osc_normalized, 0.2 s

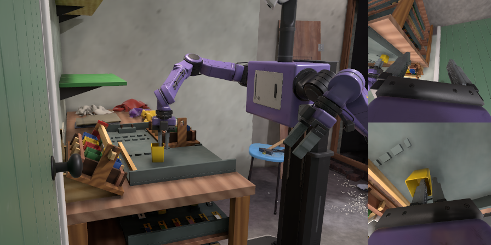R 562 -86 77, 3 0 -100, -96 28 -3, 18. L 340 446 210, 52 -24 -82, 42 91 0, 94. Base. Camera 920 1124 470, -34 -91 -23, -94 35 1

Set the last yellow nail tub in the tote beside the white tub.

[-0.003, -0.002, 0.001, -0.001, 0.002, 0.014, 1.00, 0.000, 0.000, 0.000, 0.000, 0.000, 0.000, -1.00, 0.000, 0.000, 0.000]
